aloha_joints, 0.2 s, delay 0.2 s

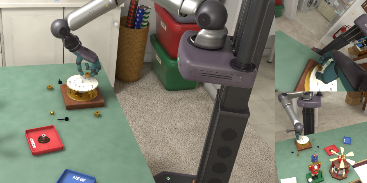R joints 32 87 61 70 114 -99 15, 517 -59 98, 0 1 -100, -96 -30 0, 30, tips 15 24 124, 24 69 126, 6 69 125, -10 40 66, -21 40 59. Torso joints 848. Base. Camera 260 1416 977, 2 -84 -54, -99 -9 11
[0.562, 1.519, 1.060, 1.217, 1.989, -1.732, 0.255, 0.31, 0.015, 0.024, 0.124, 0.024, 0.069, 0.126, 0.006, 0.069, 0.125, -0.010, 0.040, 0.066, -0.021, 0.040, 0.059, 0.848, 0.000, 0.000, 0.000]

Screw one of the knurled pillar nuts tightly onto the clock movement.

[0.537, 1.394, 0.960, 1.593, 1.533, -1.573, -0.327, 0.31, 0.015, 0.024, 0.124, 0.024, 0.069, 0.126, 0.006, 0.069, 0.125, -0.010, 0.041, 0.065, -0.021, 0.040, 0.059, 0.849, 0.000, 0.000, 0.000]
